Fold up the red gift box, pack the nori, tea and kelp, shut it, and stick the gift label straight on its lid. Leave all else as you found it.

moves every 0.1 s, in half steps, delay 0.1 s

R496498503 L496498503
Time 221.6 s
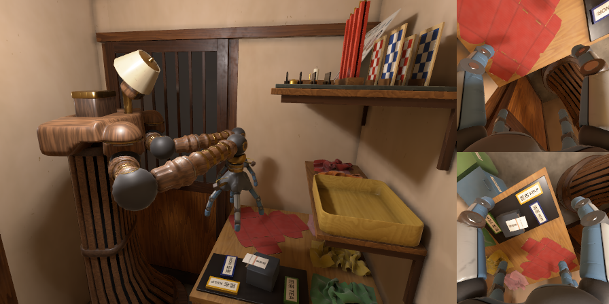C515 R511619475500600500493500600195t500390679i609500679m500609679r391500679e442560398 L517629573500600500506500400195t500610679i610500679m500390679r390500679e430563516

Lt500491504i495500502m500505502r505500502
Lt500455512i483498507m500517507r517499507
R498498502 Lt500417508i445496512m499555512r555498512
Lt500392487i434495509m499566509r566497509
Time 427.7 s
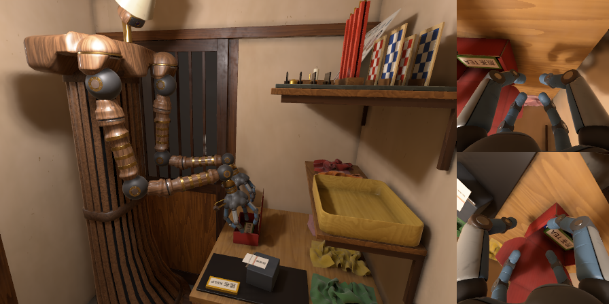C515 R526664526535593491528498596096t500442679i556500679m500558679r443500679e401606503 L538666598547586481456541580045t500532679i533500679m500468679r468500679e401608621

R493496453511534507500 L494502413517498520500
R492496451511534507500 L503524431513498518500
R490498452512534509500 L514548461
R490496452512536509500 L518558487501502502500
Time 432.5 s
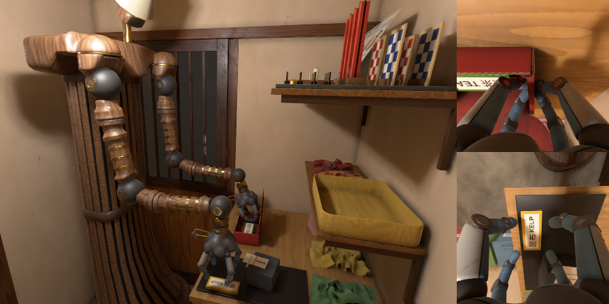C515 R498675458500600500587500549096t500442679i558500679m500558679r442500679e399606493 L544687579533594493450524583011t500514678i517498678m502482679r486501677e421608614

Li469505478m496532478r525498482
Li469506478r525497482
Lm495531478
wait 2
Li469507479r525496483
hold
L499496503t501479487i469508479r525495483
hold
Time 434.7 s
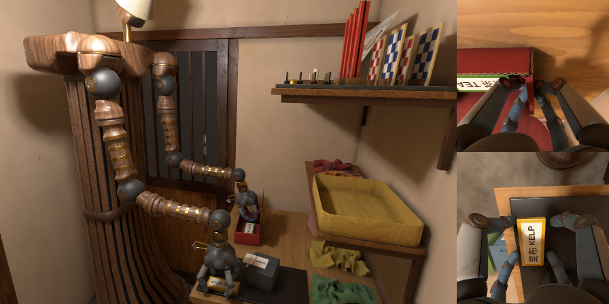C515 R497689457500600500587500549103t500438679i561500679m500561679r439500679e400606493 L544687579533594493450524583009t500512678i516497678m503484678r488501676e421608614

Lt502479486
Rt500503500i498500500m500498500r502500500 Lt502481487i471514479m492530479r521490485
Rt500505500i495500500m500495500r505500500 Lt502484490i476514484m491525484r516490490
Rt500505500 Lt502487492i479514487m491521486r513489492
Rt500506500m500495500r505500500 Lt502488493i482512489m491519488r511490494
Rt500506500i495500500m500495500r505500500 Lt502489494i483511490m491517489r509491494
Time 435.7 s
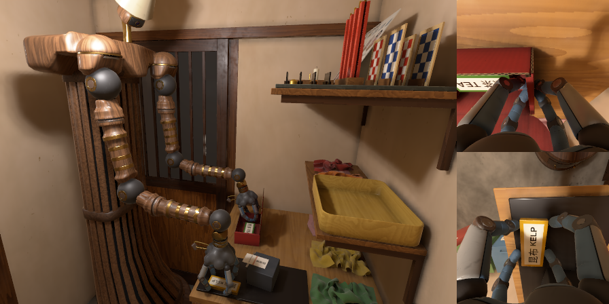C515 R497689458500600500587500549082t500451679i559500679m500552679r447500679e400606493 L544687579533594493450524583010t500513679i517497678m502483678r487501677e421608614

Rt500503500i494500500m500500499r505500500 Lt502492495r507493496
Ri498500500m500499500r501501500 Lt502492495i488509493m492513492
Rt500504498i493500498m500494498r505501498 Lt502492495
Rt500508497i488500497m499488497r510501497 Lt502492496r506493497
Rt500509497i485500496m499485496r513501496 Lt502492496m492513493
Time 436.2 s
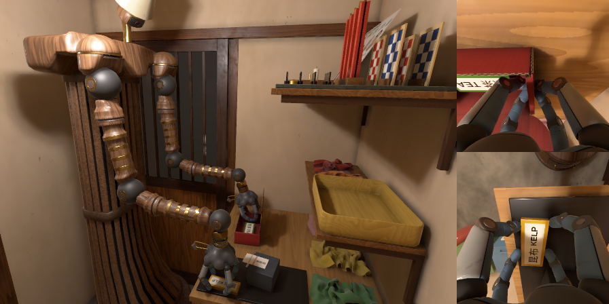C515 R497689458500600500587500549077t500454679i557500679m501551679r449500679e400606493 L544687579533594493450524583010t500514678i517497678m502483678r487501677e421608614

Ri487500497r511501497 Lt502492496
Ri490498498 Lt502492496
Lt502492496
Rm498488497 Lt502492496
Lt502492496
Ri491496499m497488497r509503498 Lt502492496
R498486501 Lt502492496
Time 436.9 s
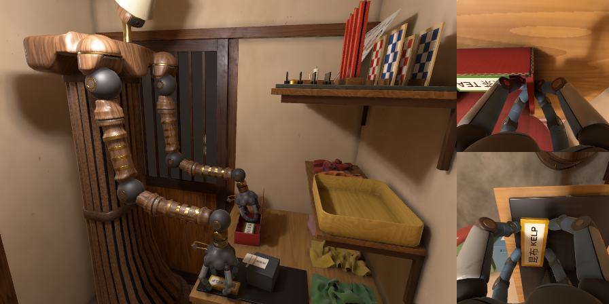C515 R497689458500600500587500549075t500455679i554502678m501549678r452499678e399606493 L544687579533594493450524583011t500514679i517497678m502483679r486501677e421608614

R498468501 Lt502492496
R498444501 Lt502492496
R498424501 Lt502492496i488509494
R498412501t500509497i491495497r509504497 Lt502492496
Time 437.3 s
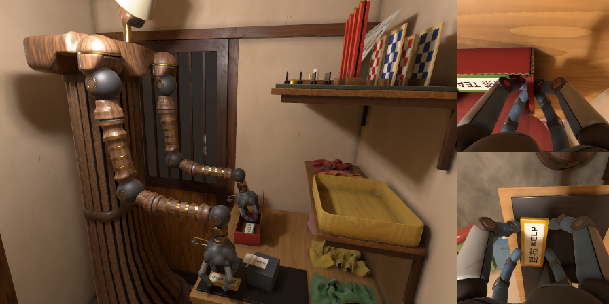C515 R497683458500600500587500549075t500455679i554501679m501549678r452499678e399606493 L544687579533594493450524584011t500513679i517497678m502483679r486501677e421608614

R499410503501498502500 Lt502492496
R506420510500488500500 Lt502492495
R513436522497476499500m495488497 Lt502492495i488509493
R517462529497468499500 Lt502492495
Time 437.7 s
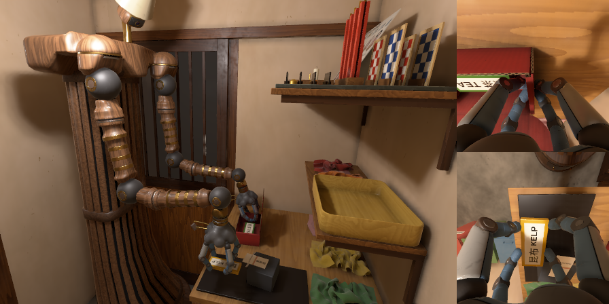C515 R497666458501600500587499550075t500455679i554501678m502549678r452499678e399606493 L544687579533594493450524584011t500513679i517497679m502483679r486501677e421608614

R519486533497464499500 Lt502492496
R520500534497462499500 Lt502492496
R520502534497462499500 Lt502492496
R519500533498464497500i492494498m495488496r509504498 Lt502492496
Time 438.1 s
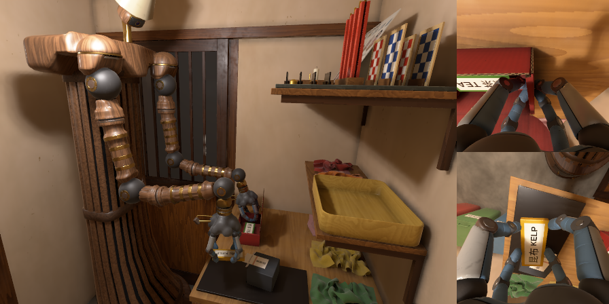C515 R502660465502600498569500572075t500455679i554501678m501549679r452499678e401606494 L544687579533594493450524584011t500514679i517497679m502483679r486501677e421608614

R519500533498464497500 Lt502492496
R520502534498462497500 Lt502492496
R519502533498464497500 Lt502492496
R519500533496464498500 Lt502492495
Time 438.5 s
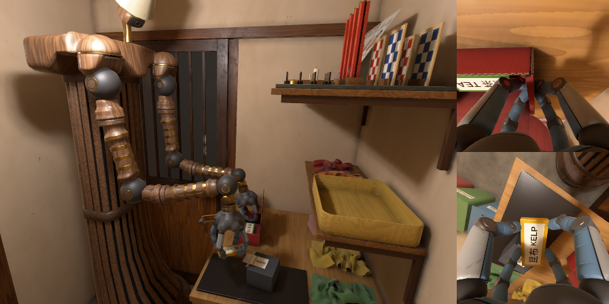C515 R507660472505600497546501589074t500455679i554501678m501549678r452499678e403606494 L544687579533594493450524583011t500514679i517497679m502483679r486501677e421608614

R519500533496464498500i492494498m494488496r509505497 Lt502492495
R519502533498464497500 Lt502492496
R519502533498462497500 Lt502492496
R519500533497462495500 Lt502492496
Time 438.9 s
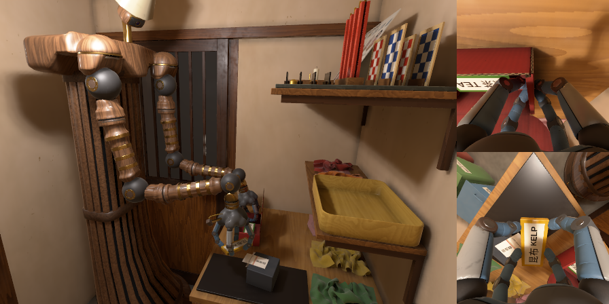C515 R512661479507600496519503598075t500455679i554501678m501549678r452499678e404605495 L544687579533594493450524583011t500514679i517497679m502483679r486501677e421608614

R519500533498464497500 Lt502492496
R519500533496464498500 Lt502492496
R519500533498464497500i492493498m493488496 Lt502492496
R519502535498464497500 Lt502492495
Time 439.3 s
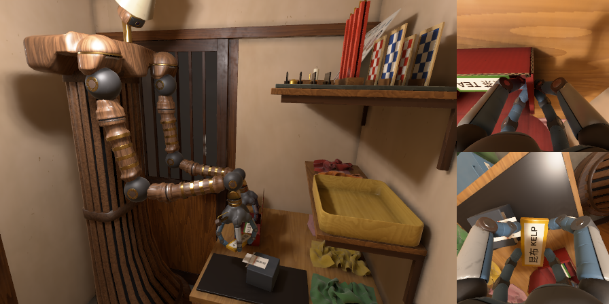C515 R517661487510599496491505599075t500455679i554501678m501549678r452499678e406605495 L544687579533594493450524583011t500514679i517497679m502483679r486501677e421608614

R519502540498464497500 Lt502492495
R520504560495466496500 Lt502492496
R521506583494468494500 Lt502492496
R519508598496474493500 Lt502492496
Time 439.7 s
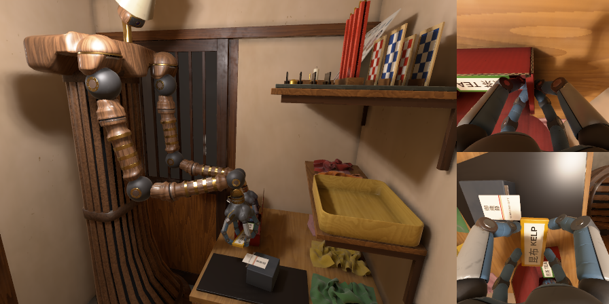C515 R521662494513599497467507594075t500455679i554500678m501549678r452499678e409604496 L544687579533594493450524583011t500514679i517497679m502483679r486501677e421608614

R516510605498480492500 Lt502492496
R514512606498484492500 Lt502492496
R513512604497488495500 Lt502492496
R513510600498494497500 Lt502492495
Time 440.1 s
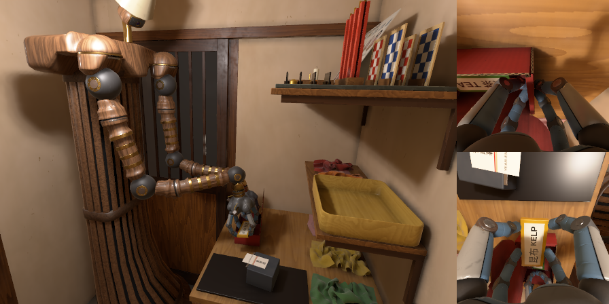C515 R527665519519598496450513585075t500455679i554500678m501549678r452499678e411604500 L544687579533594493450524583011t500514679i517497679m502483679r486501677e421608614

R512510595501496497500 Lt502492495
R512518586504498502500 Lt502492496
R513530573503500510500m493488497r509506497 Lt502492496
R517544544506500518500 Lt502492496
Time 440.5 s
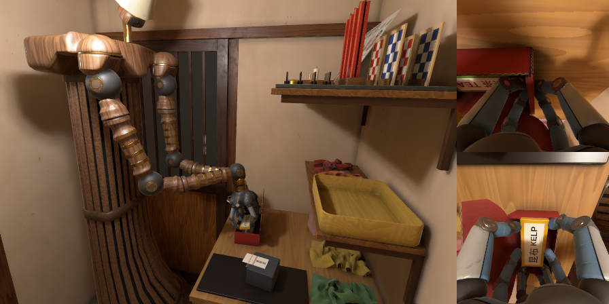C515 R530669540519598496447514583075t500455679i554500678m501549678r452499678e419601504 L544687579533594493450524583011t500514679i517497679m502483679r486501677e421608614

R517554513508500525500 Lt502492496
R516550495507500524500 Lt502492496
R514538492505500513500 Lt502492496
R507528496503500505500 Lt502492495
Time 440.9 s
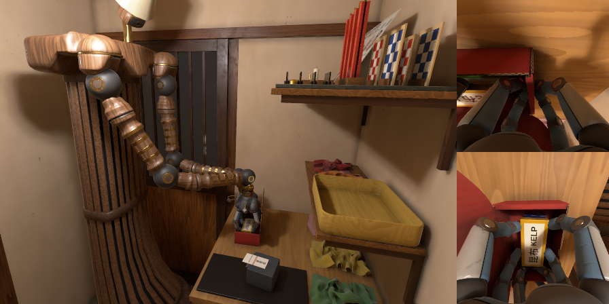C515 R533680546503600499445502584075t500455679i554500678m501549678r452499678e436593507 L544687579533594493450524583011t500513679i517497679m502483679r486501677e421608614

R499520498 Lt502492495
R496510498 Lt502492495
Lt502492496
R498502497 Lt502492496
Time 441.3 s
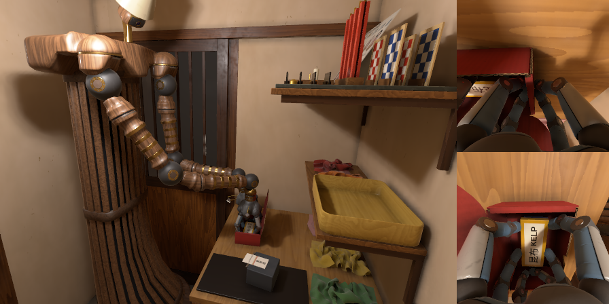C515 R534685546501600500445500583075t500455679i554500678m501549678r452500678e439591508 L544687579533594493450524583011t500514678i517497679m502483679r486501677e421608614

Lt502492496
Lt502492495
Lt502492495
Lt502492495
L496494498t502492496
Lt502492496
Lt502492496
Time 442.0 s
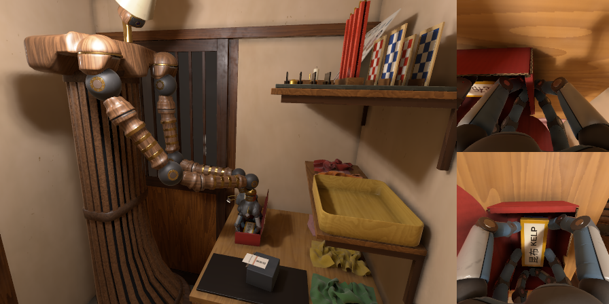C515 R534685546501600500445500583075t500455679i554500678m501549678r452500678e439591508 L544687579533594493450524583011t500514678i517497679m502483679r486501677e421608614

Lt502492495
Lt502492495
R497498499500500500500 Lt502492496
Lt502492496
Lt502492496
Lt502492495
R497498499 Lt502492496
Lt502492496
Lt502492496
Lt502492495
Lt502492495
Lt502492496
Lt502492496
Lt502492496
R497498499500500500500t500508497i494496498m496490497r508504498 Lt502492496
Rt500503499i497498499m497496499r503502499 Lt502492496
Rt500499500i501500500m500501500r499500500 Lt502492496
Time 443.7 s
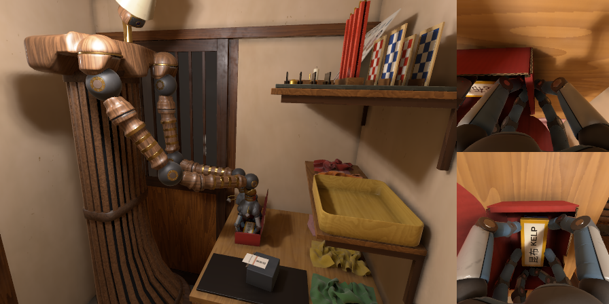C515 R534684546501600501444500583075t500455679i554500678m501549678r452500678e439591508 L544687579533594493450524583011t500514679i517497679m502483679r486501677e421608614

Rt500499500 Lt502492495
Rt500498500i502499500m499502500r498501500 Lt502492495
Rt500498500i503499500m499502500r497501500 Lt502492496
Rt500495500i505499500m499505500r494501500 Lt502492496
Rt500489500i510499500m498508500r489501500 Lt502492496
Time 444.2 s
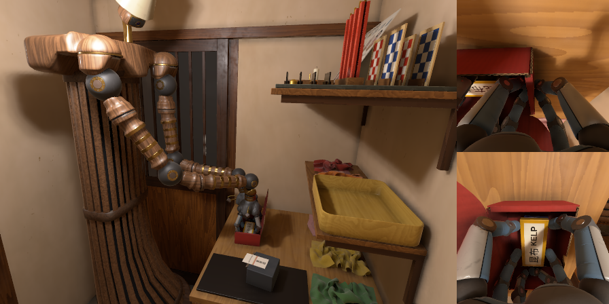C515 R534684546501600501444500583081t500451679i555500678m502552679r450500678e439591508 L544687579533594493451524583011t500514679i517497679m502483679r486501677e421608614

Rt500488499i512500500m498508500r488500500 Lt502492496
Rt500492500i512501501m499503501r489500501 Lt502492496
Ri511502501m499500500r492499500 Lt502492495
Rt500500501i500502501r499499500 Lt502492495
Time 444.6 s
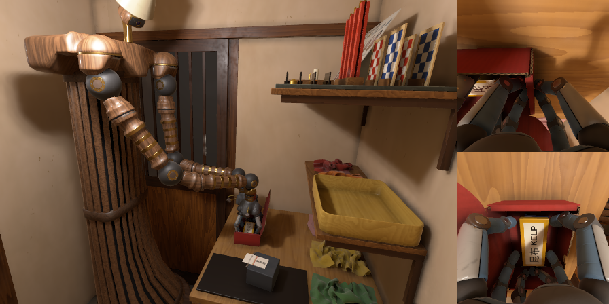C515 R534684546501600500444500583099t500440679i561498678m500559679r440501679e439591508 L544686579533594493451524583011t500514679i517497679m502483679r486501677e421608614

Rt500503500i496502500m500496499r504499500 Lt502492496
Rt500507499i490501499m500491499r510499499 L497498499t502492496
Rt500509498i487501498m500487498r514499498 Lt502492496
R496490498501502502500m500492498r509500498 Lt502492496
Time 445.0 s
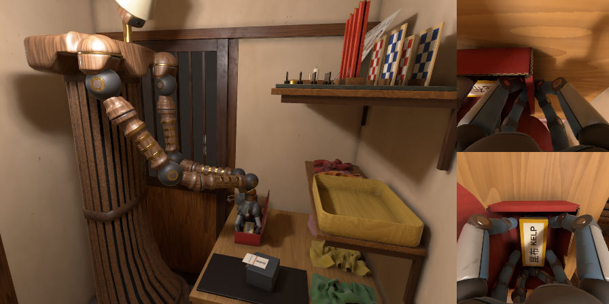C515 R534684546501600500444500583092t500443679i558499679m500555678r444500678e439591508 L544687579533594493451524583011t500514679i517497679m502483679r486501677e421608614

R495478496t500504500i496501500m500496500r504500500 Lt502492496
R491460496498502492500t500498501i505500501m499503501r497501501 Lt502492496
R483446494496502481500 Lt502492495
R475440485495500475500 Lt502492495
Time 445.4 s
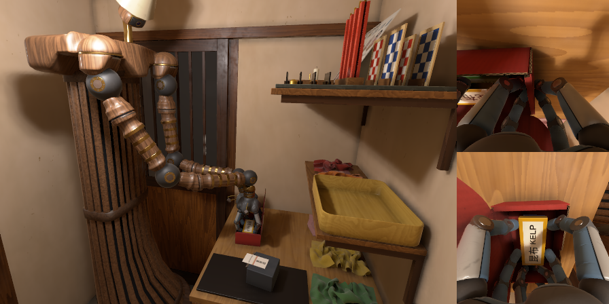C515 R534680545503600500445502584084t500448678i552501678m501551678r449499678e436593507 L544687579533594493450524583010t500514679i517497679m502483679r486501677e421608614

R472444468495500473500t500498500i501500500m499503500r498500500 Lt502492496
R475456443496500481500t500496500i503500500m500505500r495500500 Lt502492496
R482470422498500492500 Lt502492496
R491482431i502500500 Lt502492496
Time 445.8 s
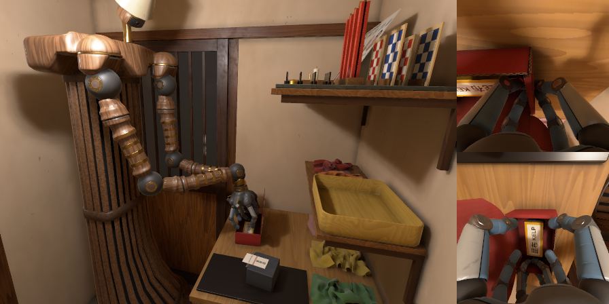C515 R529667536520598496447514583093t500444679i556500679m500556679r444500678e418601503 L543686579533594493450524583010t500514679i517497679m502483679r486501677e420608614

R493490453 Lt502492496
R496492477 Lt502492495
R496496493 Lt502492495
Lt502492495
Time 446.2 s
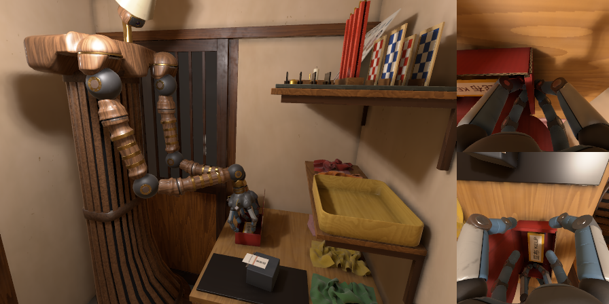C515 R528665527521598497447514583096t500442679i558500679m500557679r442500678e413603501 L544687579533594493450524583010t500514679i517497679m502483679r486501677e421608614

Lt502492496
Lt502492496
Lt502492496
Lt502492496
R496500498 L500498500t502492496
Lt502492496
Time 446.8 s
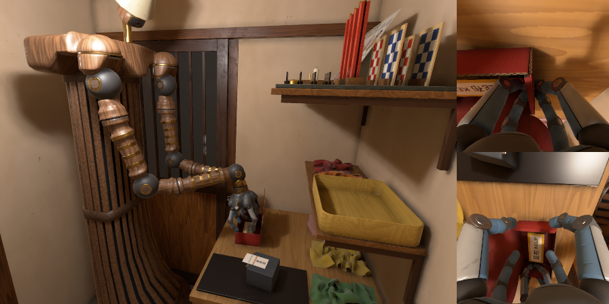C515 R528665527520598496447514583096t500442679i558500679m500557679r442500678e413603501 L544687579533594493450524583011t500514679i517497679m502483679r486501677e421608614

L497498499t502492496
Lt502492495
L497498499t502492495
R498498497500502500500t500504500i496500500m500496500r504500500 Lt502488493i482510489m492519488r512492492
R497498495502506499500t500510500i490500500m500490500r509500500 L497502499t502481488i472510481m493529480r523492485
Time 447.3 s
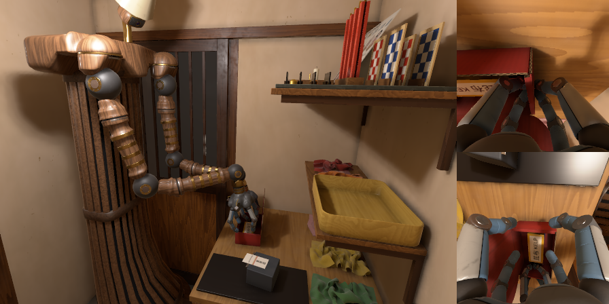C515 R528665527520598496447514583096t500442679i558500679m500557679r442500678e413603501 L544687579533594493450524583011t500514678i517497679m502483679r486501677e421608614

R496498489503512498500t500511500i489500500m500488500r511500500 L497506499t502478486i468510478m493533477r526492482
R494496482508522498500t500511500i489500500m500488500r511500500 L497510499t502478486m493532477r526491482
R495496475510530497500t500511500i489500500m500488500r511500500 L497514499t502479486i469511478
R495498473510532497500t500501500i498500500m500498500r502500500 L497516499t502479486m492532477
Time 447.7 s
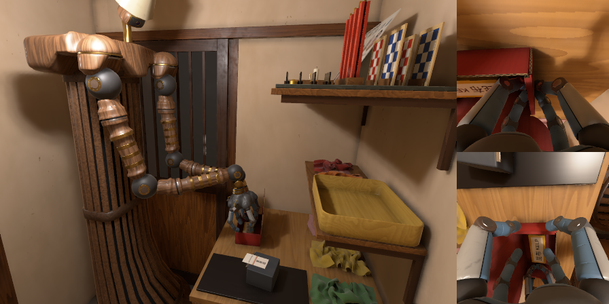C515 R527665525521598497455512589072t500454679i547500679m500546679r453500679e412603501 L544687579533594493451524583008t500513678i516497678m502484678r488502677e421608614

R494500474510534497500t500508497i488500496m500488496r512500496 L497518499t502479486i469512478r525490483
R493498476512534497500t500503500i497500500m500497500r503500500 Li469503479m498530479r527499480
R493498476512534497500t500503501i497500501r503500501
R493498476510534497500t500498501i502500501m500502501r498500501 L497518499
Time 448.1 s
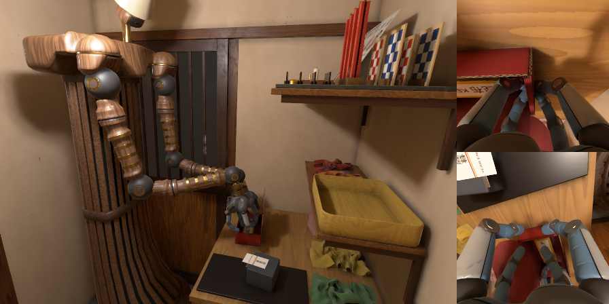C515 R526665520523597500480505598054t500463677i537500677m500536677r463500677e408604500 L544687579534594492451525583008t500512678i516496678m502484678r488502676e421608614

R493498476510536497500t500507497i488500496m500488496r511500496
R492498479510536497500t500501500i499500500m500499500r501500500
R493498481510534497500t500505499i494500498m500494498r506500498
R493500481511534496500t500497502i505500503m500506503r496500503
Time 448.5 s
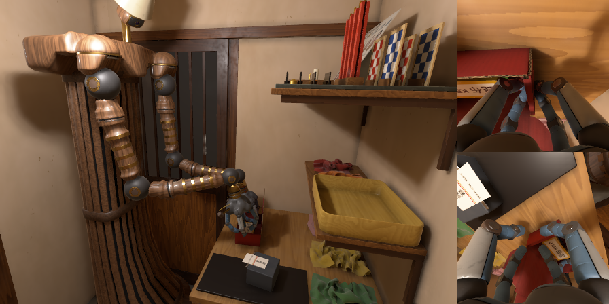C515 R525664515526597501507497600046t500466677i532500676m500531676r467500676e404605500 L544688579534594492451525584008t500512677i515495677m503484678r488502676e421608614

R493500481511534496500i504500502m500505502
R493498481510534497500r496500502
R494498482510534497500
R494498485511534498500t500499500
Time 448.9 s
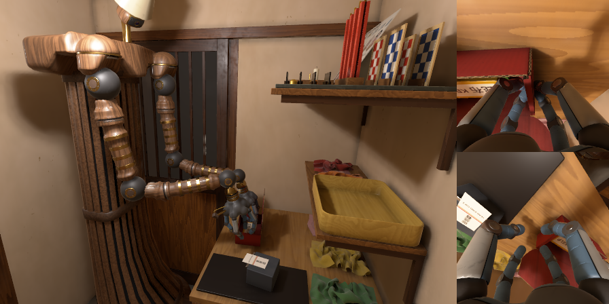C515 R524664510529596502532489594054t500463679i537500679m500537679r463500679e400606500 L544688579534594492451524584008t500512677i515495677m503484678r488502676e421608614

R494498485511534498500
R495498484511534496500
R496500486511534496500
R496498489510534497500
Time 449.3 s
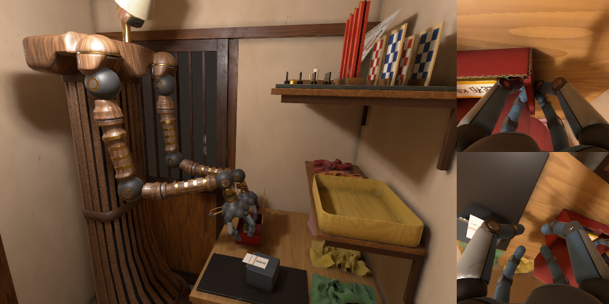C515 R522664507531595502555480581055t500462679i537500679m500537679r462500679e397607500 L544688579534594492451524584008t500512677i515495677m503484678r488502676e421608614

R497498488510534497500
R503498486512534497500
R520498483512528497500
R550500479512516500500
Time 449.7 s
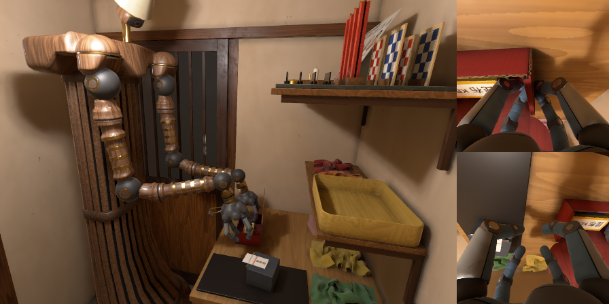C515 R522664504534594501574473562055t500462679i537500679m500537679r462500679e395607500 L544688579534594492451524584008t500512677i515495677m503484678r488502676e421608614

R571500483511506503500
R573500494509502504500
R562502510505500501500
R546502526504498500500
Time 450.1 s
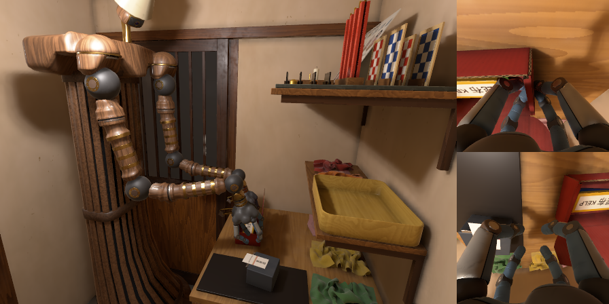C515 R534664501533594506579469554056t500462679i537500679m500537679r462500679e409604497 L544688579534594493451524584008t500512677i515495677m503485677r488502676e421608614

R527502537503498498500
R505504544505500497500
R486504539506502494500
R466504520506502490500
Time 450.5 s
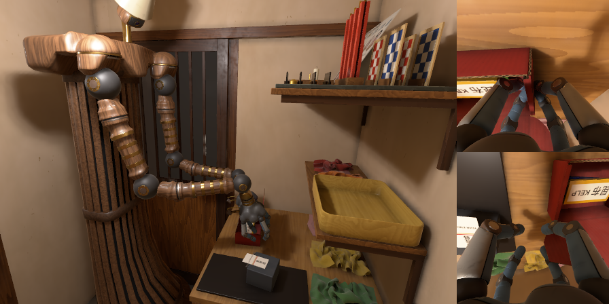C515 R543665508533594509579467552056t500462679i537500679m500537679r462500679e415602497 L544688579534594493451524584008t500512677i515495677m503485677r488502676e421608614

R453506507504502488500
R449510505505502485500
R449512512508502482500
R452514521508504479500
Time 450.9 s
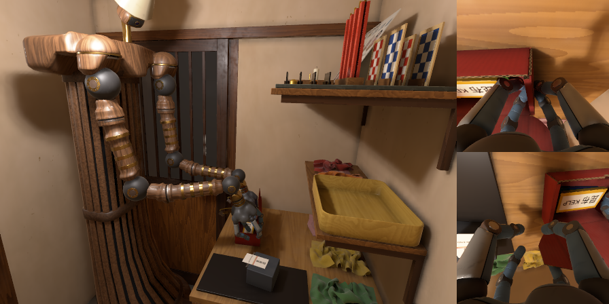C515 R536666512540591512577460550058t500462679i537500679m499540680r462500679e401606499 L544688579534594492451524584008t500512677i515495677m503484678r489502676e421608614

R459514533510506478500m503497499
R468514544512506477500m505497498
R481512551510504478500m506497499
R494508552509504483500
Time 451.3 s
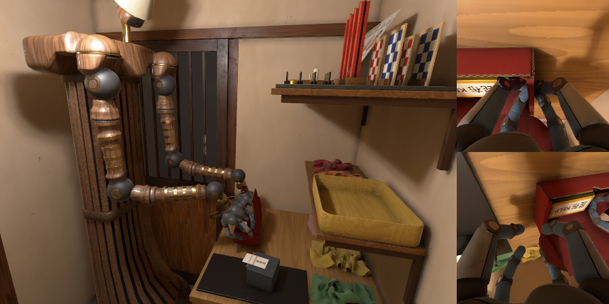C515 R527669518556581516570443542056t500462679i537500679m496538679r462500679e383608502 L544688579534594492451524584008t500512677i515495677m504484677r489502675e421608614

R505506551506502490500m508500500
R511504542501498495500m508501500
R513502530m506502500
R508498514499500498500m504503501
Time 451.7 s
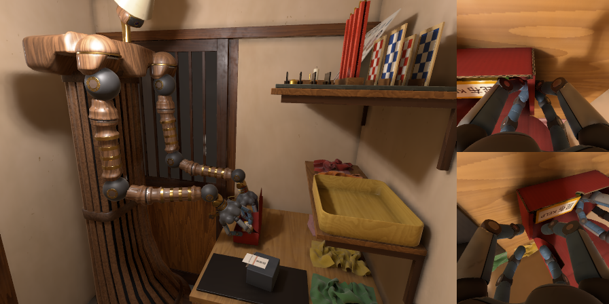C515 R527670527563576519566435538053t500462679i537500679m500535678r462500679e380608503 L544688579534594492451525584008t500512677i515495677m503484677r489502676e421608614

Rm502503501
Rm500503501
R500500500m499503501
R499500494m499503501
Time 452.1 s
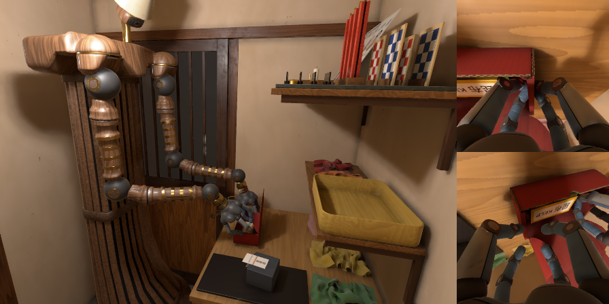C515 R528670529564575519566435538054t500462679i537500679m504536678r462500679e381608503 L544688579534594492451525584008t500512677i515495677m504484677r489502675e421608614

R491498482498498504500m499503501
R490496464496496509500m498503501
R500492442495496515500m498503501
R510490431494494517500m498502501
